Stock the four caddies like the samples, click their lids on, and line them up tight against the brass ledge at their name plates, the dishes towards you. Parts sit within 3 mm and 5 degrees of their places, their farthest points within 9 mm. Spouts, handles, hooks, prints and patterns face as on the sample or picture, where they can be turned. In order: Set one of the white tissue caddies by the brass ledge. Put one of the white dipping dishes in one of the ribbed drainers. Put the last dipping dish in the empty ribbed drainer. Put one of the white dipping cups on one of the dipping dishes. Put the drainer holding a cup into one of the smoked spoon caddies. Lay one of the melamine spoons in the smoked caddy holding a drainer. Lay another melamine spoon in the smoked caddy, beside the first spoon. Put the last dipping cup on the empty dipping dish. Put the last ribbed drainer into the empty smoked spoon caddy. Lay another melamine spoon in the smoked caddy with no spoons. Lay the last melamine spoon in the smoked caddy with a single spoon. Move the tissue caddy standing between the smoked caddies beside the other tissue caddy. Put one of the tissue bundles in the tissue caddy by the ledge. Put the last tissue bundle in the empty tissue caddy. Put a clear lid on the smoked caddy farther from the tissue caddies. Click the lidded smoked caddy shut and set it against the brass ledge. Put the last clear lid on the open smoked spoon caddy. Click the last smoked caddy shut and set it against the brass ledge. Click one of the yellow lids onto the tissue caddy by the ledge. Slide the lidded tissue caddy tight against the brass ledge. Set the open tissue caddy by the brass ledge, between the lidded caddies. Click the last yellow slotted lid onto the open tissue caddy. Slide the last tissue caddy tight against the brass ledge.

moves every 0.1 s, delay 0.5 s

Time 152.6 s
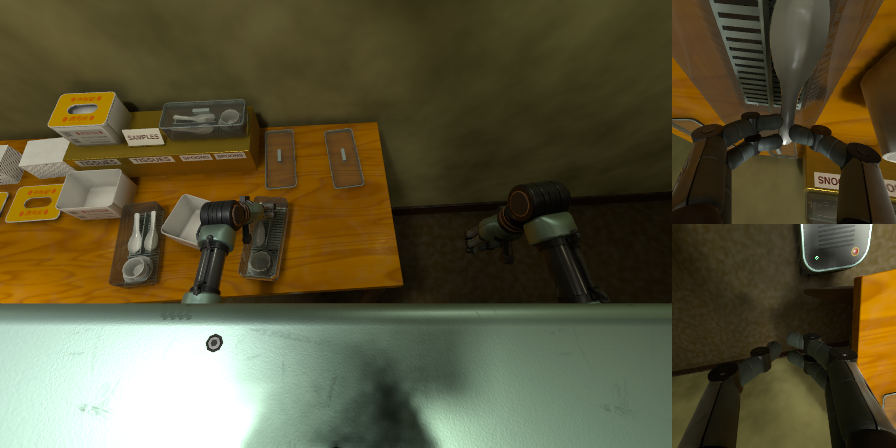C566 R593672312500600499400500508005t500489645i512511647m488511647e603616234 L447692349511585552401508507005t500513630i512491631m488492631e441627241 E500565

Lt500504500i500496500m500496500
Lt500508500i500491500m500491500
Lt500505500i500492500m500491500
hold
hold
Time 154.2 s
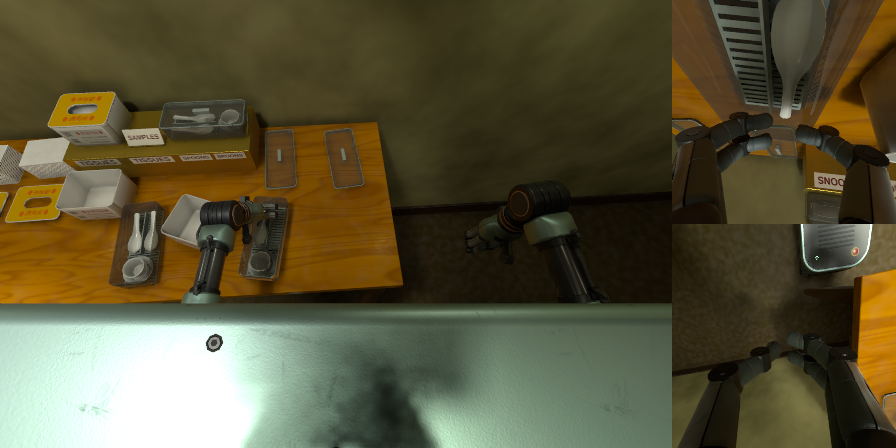C566 R593672312500600499400500508005t500489645i512511647m488511647e603616234 L447692349511585552401508507022t500520630i512481631m488481631e441627241 E500565

L500495492491470485500t500520510m500483507
L500497493491469486500i500491502
L499498493491468486500m500496501
L499498493491467487500
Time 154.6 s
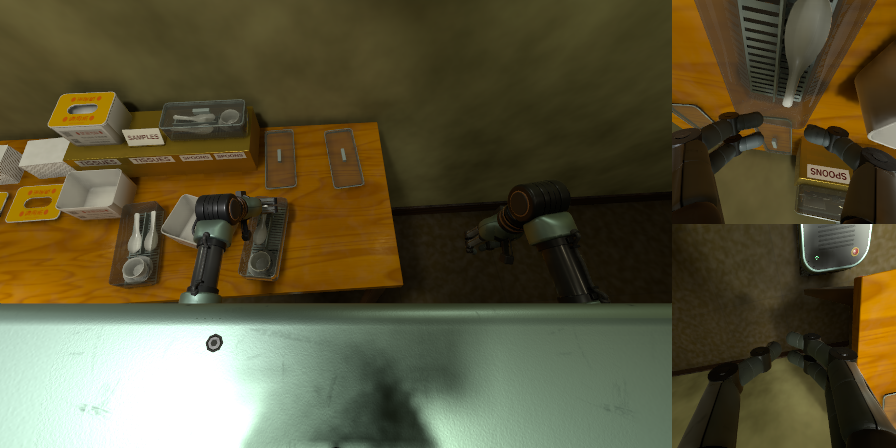C566 R593672312500600499400500508005t500489645i512511647m488511647e603616234 L447685348510586550401514495047t500532633i512468636m488468636e441627240 E500565

L500498492491466487500
L500498493491466488500
L500498493491466489500
L500499494491466490500
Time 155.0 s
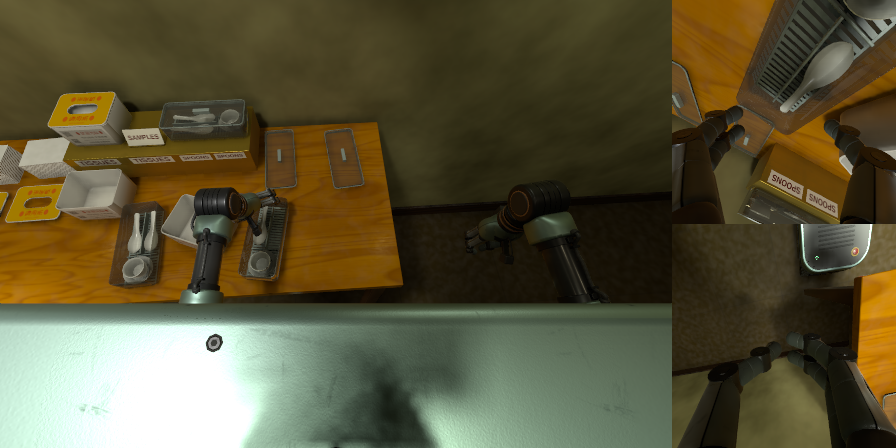C566 R593672312500600499400500508005t500489645i512511647m488511647e603616234 L447684345508590542418530451091t500555646i512447646m488447646e442627241 E500565

L500499494492466491500
L499499493492465491500
L499498493493465492500
L500498493493465493500
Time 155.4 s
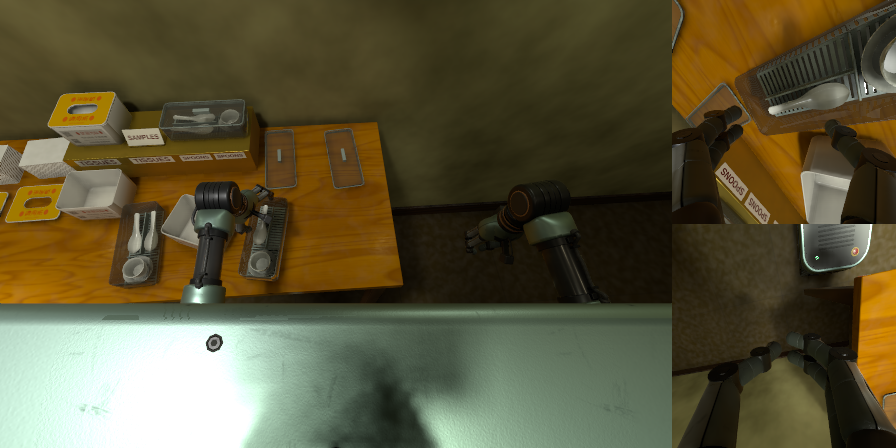C566 R593672312500600499400500508005t500489645i512511647m488511647e603616234 L447683342506594533458533415092t500555645i512446646m488446646e443627243 E500565

L500498493492465494500
L500499493492465495500
L500499494493465496500
L500499493493464496500
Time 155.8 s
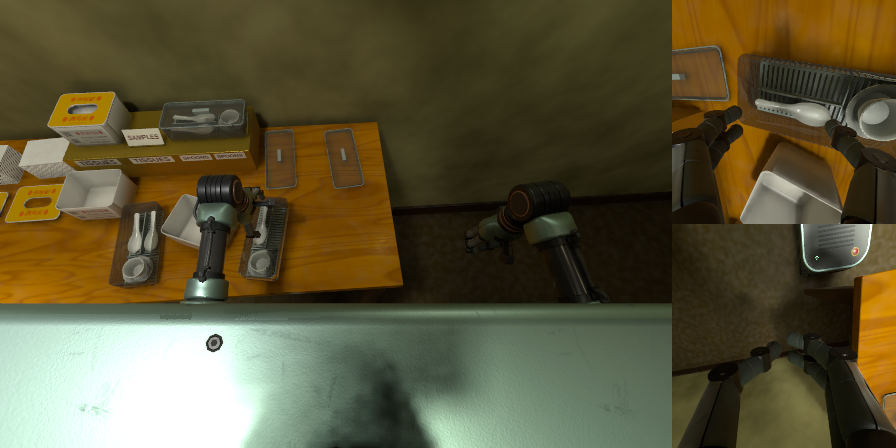C566 R593672312500600499400500508005t500489645i512511647m488511647e603616234 L447683340505597524509524403092t500555645i512446646m488446646e444627245 E500565

L500499492493465497500
L500499492493465498500
L499499492494466499500
L499500492495469500500
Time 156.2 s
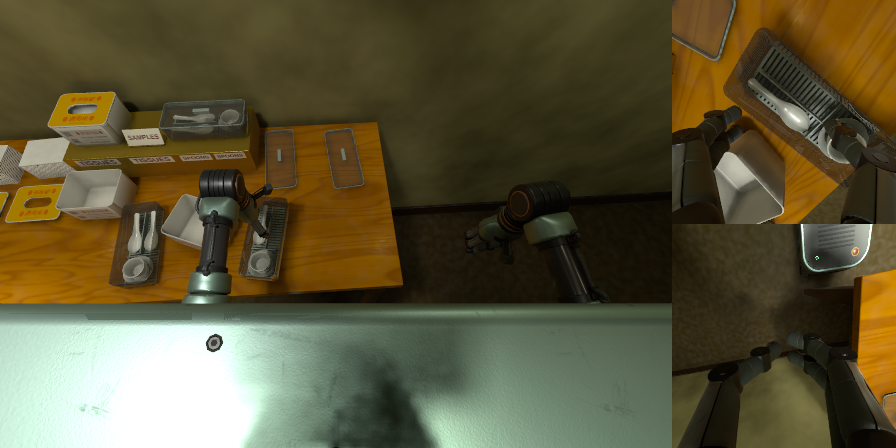C566 R593672312500600499400500508005t500489645i512511647m488511647e603616234 L447683337502599515558511419092t500555645i512446646m488446647e445627248 E500565

L500502493496475500500
L500503495497483500500
L499502497499492500500
hold
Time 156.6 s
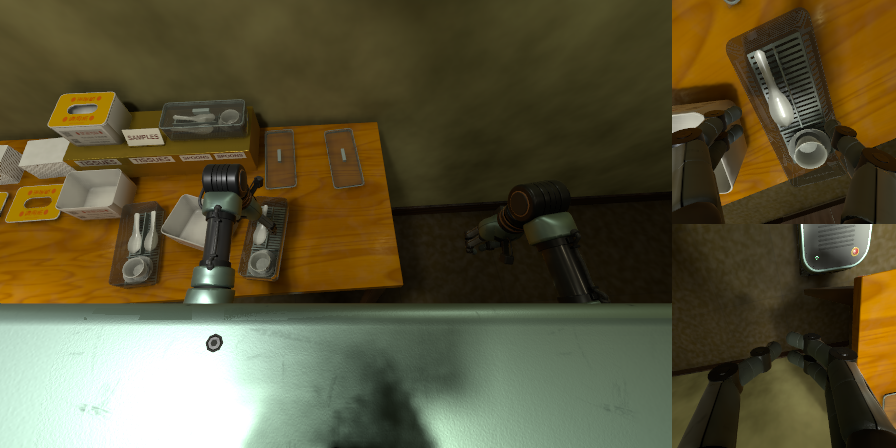C566 R593672312500600499400500508005t500489645i512511647m488511647e603616234 L448683334501600506591502458092t500555645i512446646m488446647e447626251 E500565

L499499498500500500500
hold
B500499500
B501491500
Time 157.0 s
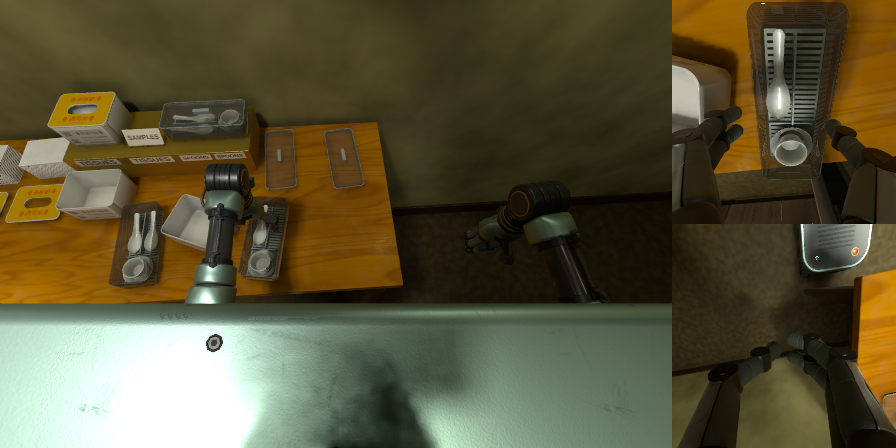C566 R593672312500600499400500508005t500489645i512511647m488511647e603616234 L448684331500600500599500489092t500555645i512446646m488446647e447626252 E500565

B501478500
L502499500 B502469500
B502472500
B501485500
hold
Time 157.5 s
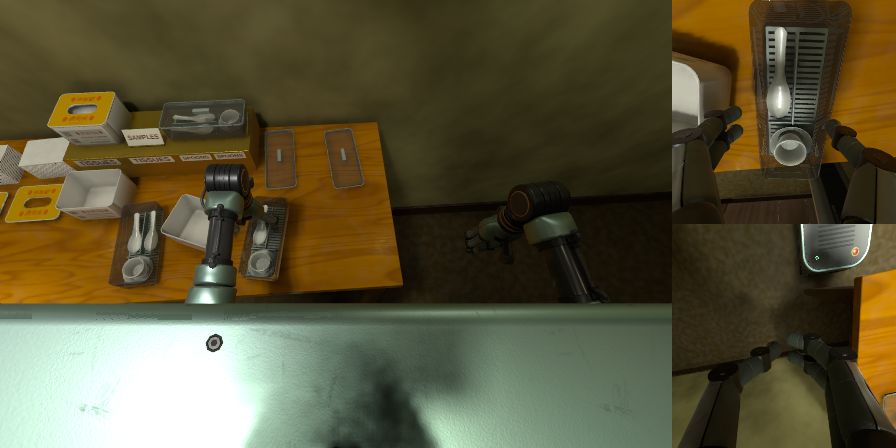C566 R593671312500600499400500508005t500489645i512511647m488511647e603616234 L448684331500600500600500490092t500555645i512446646m488446646e447626251 E500565

hold
hold
hold
hold
